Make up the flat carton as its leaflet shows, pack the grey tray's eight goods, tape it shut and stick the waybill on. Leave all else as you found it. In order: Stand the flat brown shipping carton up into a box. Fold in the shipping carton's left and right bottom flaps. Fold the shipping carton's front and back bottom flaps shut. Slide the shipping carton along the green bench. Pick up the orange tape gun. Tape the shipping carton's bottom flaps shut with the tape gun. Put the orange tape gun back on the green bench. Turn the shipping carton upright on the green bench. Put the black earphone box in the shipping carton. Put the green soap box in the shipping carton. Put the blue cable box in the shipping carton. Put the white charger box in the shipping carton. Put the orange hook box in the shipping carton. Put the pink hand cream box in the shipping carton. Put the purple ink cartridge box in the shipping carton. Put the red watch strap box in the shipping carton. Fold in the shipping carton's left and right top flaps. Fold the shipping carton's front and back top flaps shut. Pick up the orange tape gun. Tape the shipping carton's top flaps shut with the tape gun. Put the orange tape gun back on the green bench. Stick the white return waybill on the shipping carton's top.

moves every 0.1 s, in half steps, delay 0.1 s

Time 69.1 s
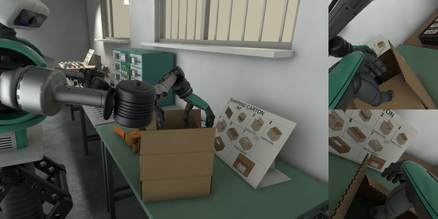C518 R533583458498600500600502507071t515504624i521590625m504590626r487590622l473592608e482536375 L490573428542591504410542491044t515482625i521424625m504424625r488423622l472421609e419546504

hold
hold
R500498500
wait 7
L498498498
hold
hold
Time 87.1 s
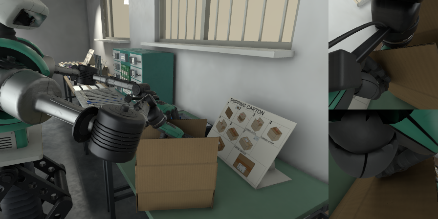C518 R509604438499600499599501512096t515464606i521630607m504630608r488631604l470624585e477544350 L506589451528593478427535559000t513461623i521453624m504450625r488449622l472447609e406545521

Lt501498499
L500504496
hold
hold
L498494518
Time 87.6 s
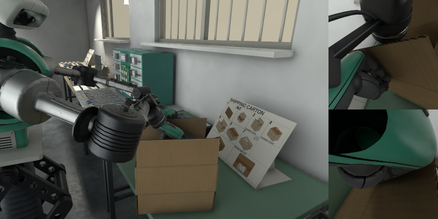C518 R509604438499600499599501512096t515464606i521630607m504630608r488631604l470624585e477544350 L506592450527594479427534559000t513461623i521453624m504450625r488449622l472447609e407546520

Rm501501499 L495486540
R500500500 L496478550498500498500e477488525
R500498500m499501499 L495474546497500496500t501498500
R500496500t501501500m498502499 L496468538495500493500t502484494i499508496m501504497
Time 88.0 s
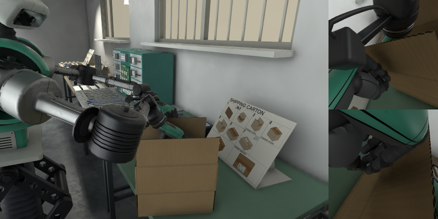C518 R509604438499600499599501512096t517463606i521630607m506630608r488631604l470624585e477544350 L506589456527594479427534559000t513460623i522450625m504450625r488449622l472447609e404544523

R500494498t500501500 L496466532493500493500t503478491i498511495m501506497
R500492496 L496466530493500491500t501488495i499506497m500504498
R500490496 L496468530493500491500t500499500i499501500m500501500
R500476496t499499500m499502500 L497472526495500493500t500503501i500499501m500501500
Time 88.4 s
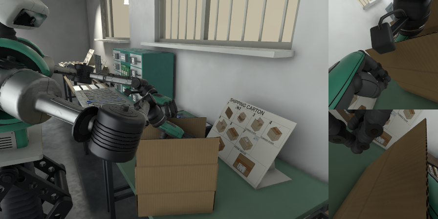C518 R509603438499600499599501512096t517465606i521630607m505631608r488631604l470624585e477543350 L505582464532591475429541557000t513455622i522451625m504450625r488449622l472447609e398544528

R501458494 L496478520495500495500
R501440492t499499500m499500500 L499486510
R501428490e503468488 L500496504m500501499
R502416480 Li499501499
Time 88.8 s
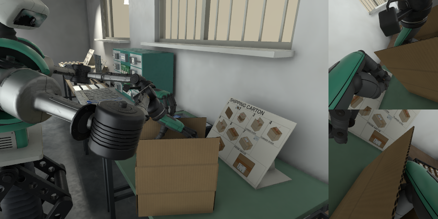C518 R509594437499600499599501512096t516464607i521630607m504632608r488631604l470624585e477541348 L504577468536589471431546556000t513458623i522450626m504450626r488449622l472447609e395545530

R504410468m501499500
R505408456 Lt500499500
R506414452 Li500501500
R504446466
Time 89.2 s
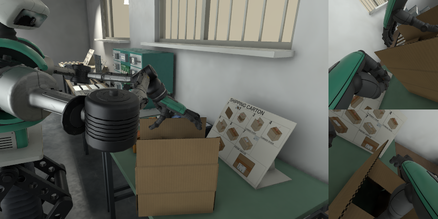C518 R510576430500600499599500512096t516464607i521630607m504631608r488631604l470624585e476533342 L504577468536589471431546556000t513458623i522450625m504450625r488449622l472447609e395545530

R501480488
hold
Li499502499
L500500500500500498500t500499500
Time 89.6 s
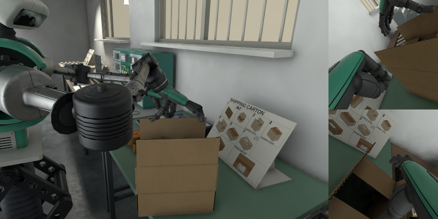C518 R511568426499600499599501512096t516464607i521630607m504631608r488631604l470624584e474531339 L504577468536589471431546556000t513458623i522450626m504450625r488449622l472447609e395545530

hold
R498500498
R498500498
hold
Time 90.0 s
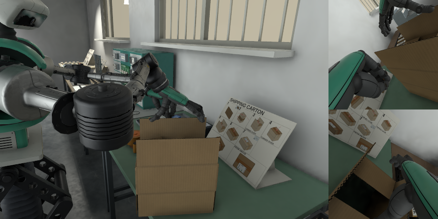C518 R510569426499600499599501512096t516464607i521630607m504631608r488631604l470624584e474531339 L504577468537589472431546556000t513458623i521450625m504450625r488449622l472447609e395545530

hold
Rt506503506i505506496m500495507r496501502l491501498
Ri505507495 L500498500t500498500
Rt501504505i504507495m500498505r497502501
Rt497503503i501505497m500503501r499504498
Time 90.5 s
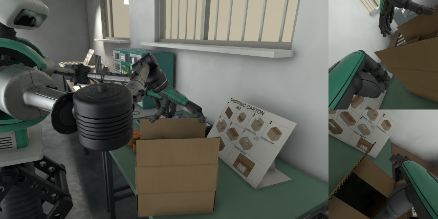C518 R510569426499600499599501512096t521466612i525635603m504627613r485632606l463624585e474531339 L504578468537589472431546556000t513458623i521450625m504450625r488449622l472447609e395545530

Rt496502501i501504497m500505499r499505497l499502497
Rt498500500i501504496m500506499r499505497
Rm500505499r499504498
R498498500i500502498m500505499r500504497
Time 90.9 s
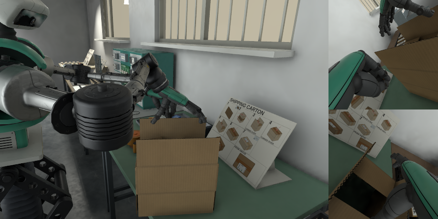C518 R510569426499600499599501512096t517469614i527641599m504632613r483638603l462624585e474531339 L504577468537589472431546556000t513458623i521449625m504449625r488449622l472447609e395545530

Rm500505498r500504496
Rm500506498r500504496 Li500503499
Rm500505498
R500500500m500505497r500502499
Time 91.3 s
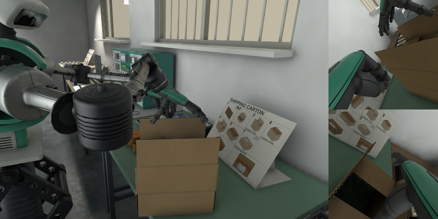C518 R510568426499600499599501512096t517469614i527643597m504640611r483643599l461624585e474531339 L504577468537589472431546556000t513458623i521450625m504449625r488449622l472447609e395545530

R498506498m500506497
R492542485502504500500m500505497
R485578472502506500500m500505497
R487592474500504500500m500505495e483518476
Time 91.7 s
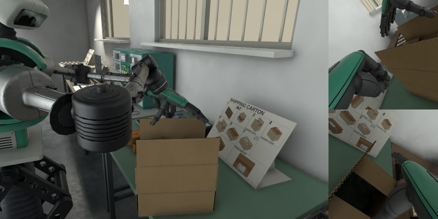C518 R510572425499600499599501511096t517469614i527643597m504647607r483645597l461624584e473532337 L504577468537589471431546556000t513458623i522450625m504449625r488449622l472447609e395545530

R492590485m500505495e491516491
R495588495
R498584498
R498576500
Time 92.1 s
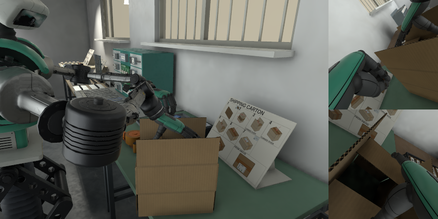C518 R508592421499600499600501509096t517469614i527643597m504653602r483645598l461624584e471536334 L504577468537589472431546556000t513458623i522450625m504449625r488449622l472447609e395545530

R496570500
R494562497t499502501m501497504
R492556497t497504502m502493509
R484542496t495504502
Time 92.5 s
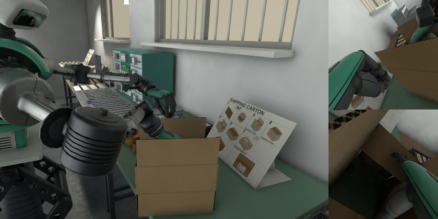C518 R507605421500600499600500509096t517468613i527643597m504658596r483645598l461624584e470541335 L504577468537589472431546556000t513458623i522450625m504449625r488449622l472447609e395545530

R478526497t495503501m501489512
R482512498t497500500m500490510
R488506499t499499499m499493506
hold
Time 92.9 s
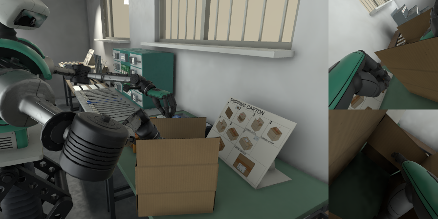C518 R504611421500600499600500509096t512473615i527643597m505648608r483645598l461624584e470543335 L504577468537589472431546556000t513458623i522450625m504449625r488449622l472447609e395545530

hold
R502500500
R508500501
R518500500
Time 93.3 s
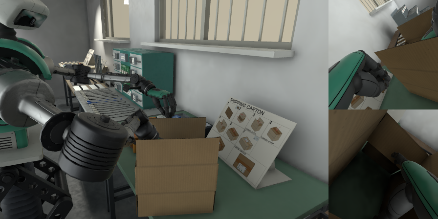C518 R503611421500600499600500509096t512473615i527643597m505645610r483645598l461625584e470543335 L504577468537589472431546556000t513458623i522450625m504449625r488449622l472447609e395545530

R528500501
R532498504
R528498503
R518498502
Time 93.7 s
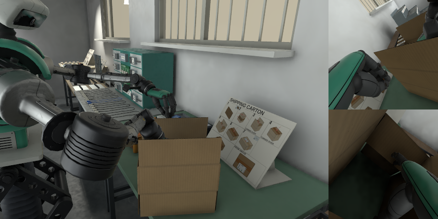C518 R508611421499600499600501509096t511472615i527643597m505642613r483645598l461625584e470543336 L504577468537589472431546556000t513458623i522450625m504449625r488449622l472447609e395545530

hold
R496494500
R488484499e500488496
R486460498
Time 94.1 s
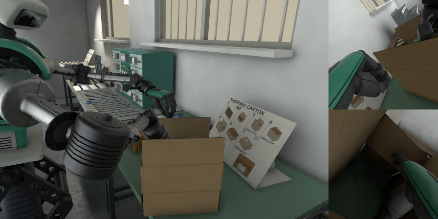C518 R510611421499600499600501509096t511473616i527643597m505642613r483645598l461625584e470543336 L504577468537589472431546556000t513458623i522450625m504449625r488449622l472447609e395545530

R484436498
R490416501
R496402500t485500497m500512488
R500398498m500511490l500500499
